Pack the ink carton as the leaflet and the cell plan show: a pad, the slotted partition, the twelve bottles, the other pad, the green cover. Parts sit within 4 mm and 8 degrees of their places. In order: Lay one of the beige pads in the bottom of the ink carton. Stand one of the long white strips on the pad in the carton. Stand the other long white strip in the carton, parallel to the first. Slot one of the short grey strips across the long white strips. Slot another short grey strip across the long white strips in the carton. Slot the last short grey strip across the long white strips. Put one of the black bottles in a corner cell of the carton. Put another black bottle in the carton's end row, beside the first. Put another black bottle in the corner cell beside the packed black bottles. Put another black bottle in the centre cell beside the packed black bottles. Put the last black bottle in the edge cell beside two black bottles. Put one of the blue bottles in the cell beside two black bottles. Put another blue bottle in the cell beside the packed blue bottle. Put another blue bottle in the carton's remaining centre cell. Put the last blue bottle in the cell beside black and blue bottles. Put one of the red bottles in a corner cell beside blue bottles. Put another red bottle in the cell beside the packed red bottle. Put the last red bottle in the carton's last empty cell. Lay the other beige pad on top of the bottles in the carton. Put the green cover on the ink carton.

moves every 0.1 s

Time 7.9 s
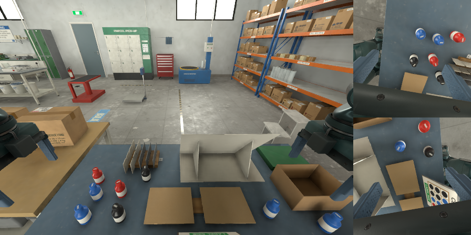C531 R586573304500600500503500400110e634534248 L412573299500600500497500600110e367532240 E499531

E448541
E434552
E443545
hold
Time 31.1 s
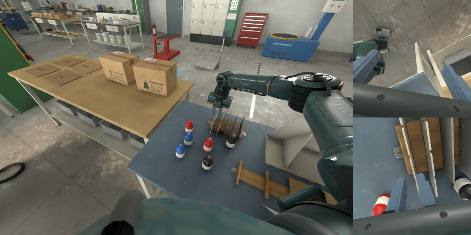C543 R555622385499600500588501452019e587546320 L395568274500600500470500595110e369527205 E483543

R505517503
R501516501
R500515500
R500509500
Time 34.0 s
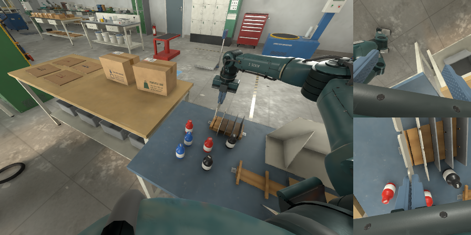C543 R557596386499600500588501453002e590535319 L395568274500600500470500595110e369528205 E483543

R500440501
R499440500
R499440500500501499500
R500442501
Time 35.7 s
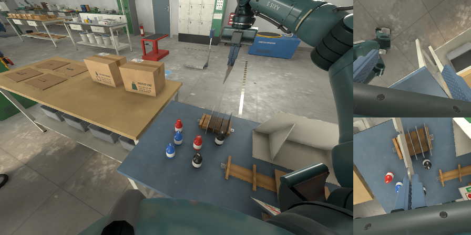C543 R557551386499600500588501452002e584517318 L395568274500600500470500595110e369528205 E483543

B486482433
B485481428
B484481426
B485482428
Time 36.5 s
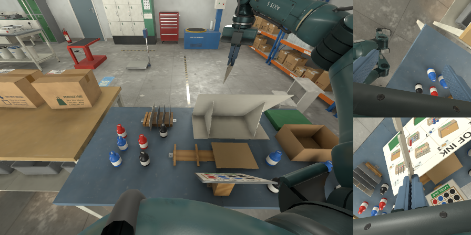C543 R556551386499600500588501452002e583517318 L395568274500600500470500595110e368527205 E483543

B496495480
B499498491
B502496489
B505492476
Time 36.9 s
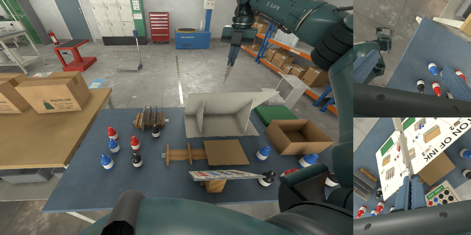C543 R556551386499600500588501453002e584517318 L395568274500600500470500595110e369528207 E483543

B507487461
B508482448
B509479437
B511476430
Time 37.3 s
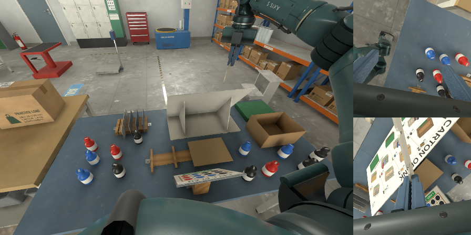C543 R557551386499600500588501452002e587517317 L395568274500600500470500595110e370528210 E483543

B512475427
B511475427
B510476429
R500499499 B510478435
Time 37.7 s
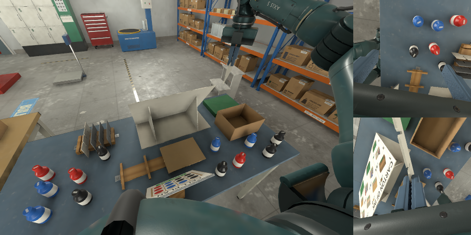C543 R556551386499600500588501452002e584517318 L395568274500600500470500595110e369527205 E483543

B509481443
B507485455
B505490468
B503495483
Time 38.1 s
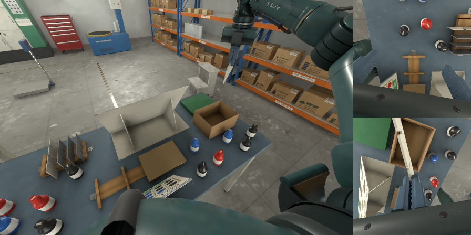C543 R556551386499600500588501452002e583517318 L395568274500600500470500595110e368527205 E483543

hold
hold
hold
hold
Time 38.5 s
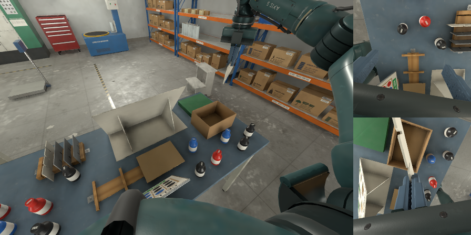C543 R557551386499600500588501452002e584517319 L395568274500600500470500595110e369528205 E483543

hold
hold
hold
E502500
E518500
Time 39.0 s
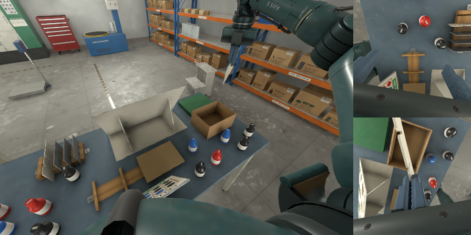C543 R557551386499600500588501452002e584517318 L395568274500600500470500595110e369528205 E483543

E542500
E564500
E566500
E547500
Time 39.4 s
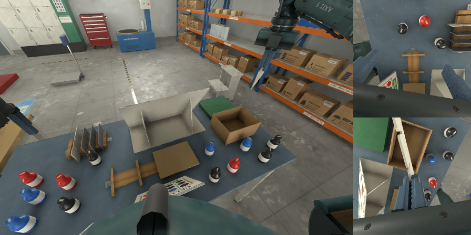C543 R589551370499600500576501435002e601517299 L407568296500600500491500600110e367528234 E495543

hold
hold
hold
hold
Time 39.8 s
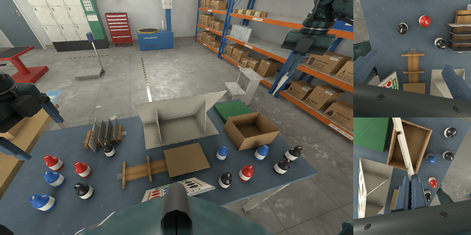C543 R600551362499600500570501429002e606517290 L413568303500600500500500600110e368528245 E500543

hold
hold
R496513498500501500500
R492527496
R488542494500502500500
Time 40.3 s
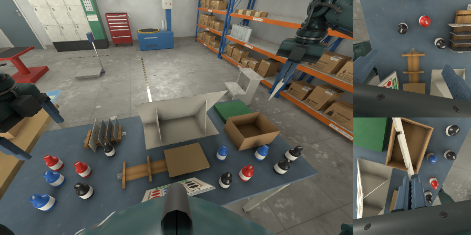C543 R599557362500600500569501428002e609519289 L413568303500600500500500600110e368528245 E500543

R484552492500503500500
R482558490500504500500
R481559490500504501500
R482558491500503501500
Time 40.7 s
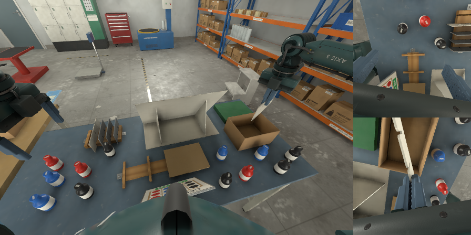C543 R591584357500600500565500424002e614529286 L413568303500600500500500600110e368528245 E500543

R484554491500503500500e503517500
R487541493500503500500e501511500
R491528496
R495514498
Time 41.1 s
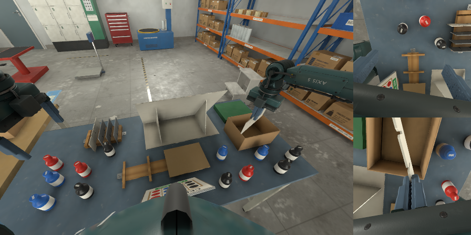C543 R586599355500600500562500422002e615534286 L413568303500600500500500600110e368528245 E500543

hold
hold
hold
hold
R510501502500501500509
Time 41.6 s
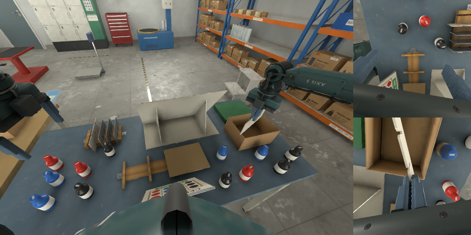C543 R586600355500600500562500422002e615535286 L413568303500600500500500600110e368528245 E500543

R519503505
R523504506
R521505505
R513508503
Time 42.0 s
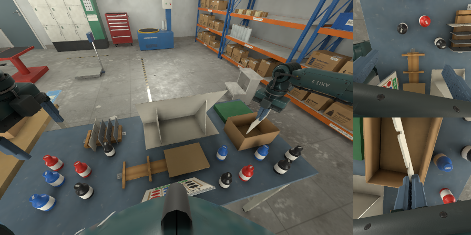C543 R595602357500600500562500421002e615536286 L413568303500600500500500600110e368528245 E500543

R505511501
R501514500
R500517500500502500500
R499519501500508500500
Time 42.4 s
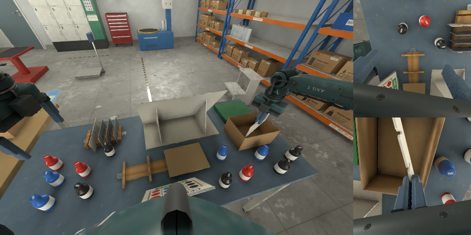C543 R596608358500600500559500420002e615538286 L413568303500600500500500600110e368528245 E500543

R498520503501515500500
R497522503501518500500
R498523503500518500500
R499524503500517500500
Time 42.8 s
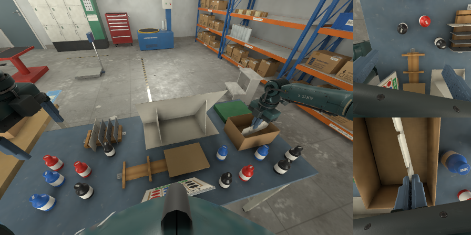C543 R595618359500600500537500407002e613542288 L413568303500600500500500600110e368528245 E500543

R499524503501514500500
R499521502501510500500
R500518501500506500500
R499514501500503500500
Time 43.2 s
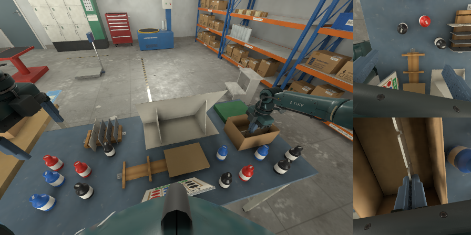C543 R594626360500600500525500403002e611547290 L413568303500600500500500600110e368528245 E500543

R500509501
R500504500
hold
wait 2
R500501501
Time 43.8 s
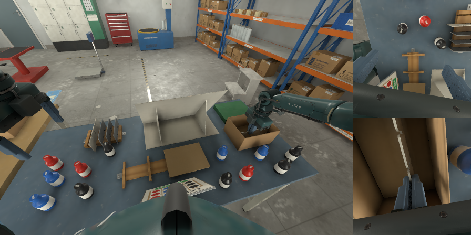C543 R594628360500600500524500403002e610548291 L413568303500600500500500600110e368528245 E500543

R500502502
R499503501
R499503500500500500510
R500502500500500500506
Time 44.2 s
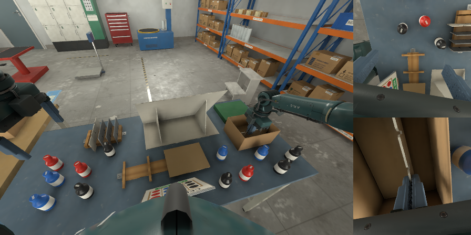C543 R594629360500600500524500403008e609549291 L413568303500600500500500600110e368528245 E500543

hold
R500499500
R500497500
R500496500
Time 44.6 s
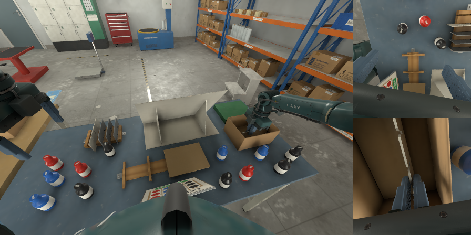C543 R594629360500600500524500403007e609549291 L413568303500600500500500600110e368528245 E500543

R500497500500500500509
R500497500
R500497500
R500497500
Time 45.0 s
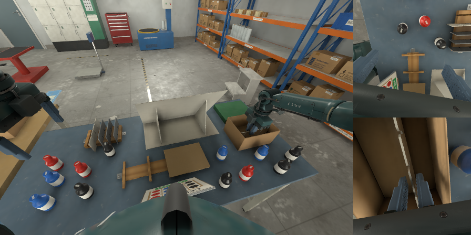C543 R594627360500600500524500403016e610548291 L413568303500600500500500600110e368528245 E500543

R500498500
hold
R500499500
hold
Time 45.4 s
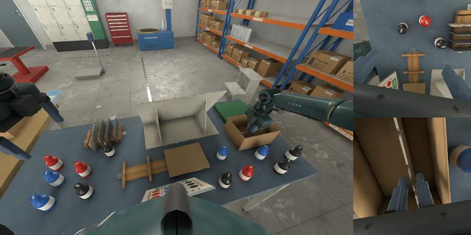C543 R594627360500600500524500403016e610548291 L413568303500600500500500600110e368528245 E500543

hold
hold
R500491500e501491500 L497510510500508500460
R500480500e503487499 L494521521500517500460
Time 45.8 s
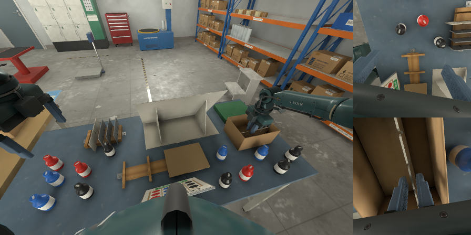C543 R594625360500600500524500403016e610546291 L413570305500600500504500600108e368527246 E500543

R500467499 L491532532500526500460e504500519
R499460493 L489539540500532500460e506501526
R498458479500502500500 L488544544500536500460e509498531
R496459465500505500500 L488544546500537500460e511502535
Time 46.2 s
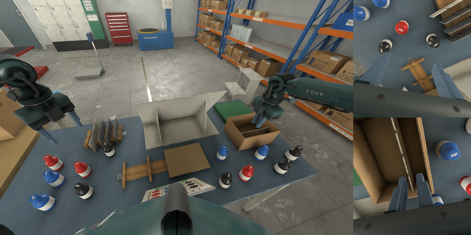C543 R594608354500600501522501402016e616539286 L408588323500600499552501585068e371526256 E500543

R495461455499506500500 L488545545500537500460
R495462451499506500500 L488546545501537500460
R494462450499507501500 L488544544501536500466
R494461450499507501500 L489541541501534500500
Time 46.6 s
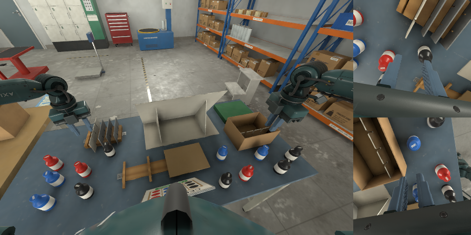C543 R591591333500600501512501401016e627533269 L402607342500600498588501547032e378530273 E500543

R494461450499506501500 L491532533501527500500
R494462450499506500500 L494522523501518500500
R495463451499506500500 L497511512501509500500
R495465455499506500500 L499503504
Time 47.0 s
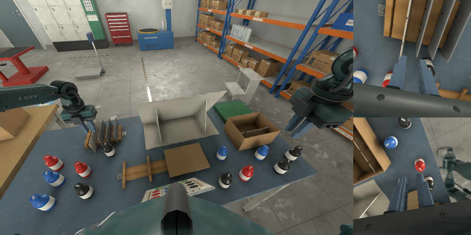C543 R589575312500600501504501400016e633533254 L400615350500600499597500525020e383535282 E500543

R496473464499505501500
R497482475499503501500
R499491488
hold
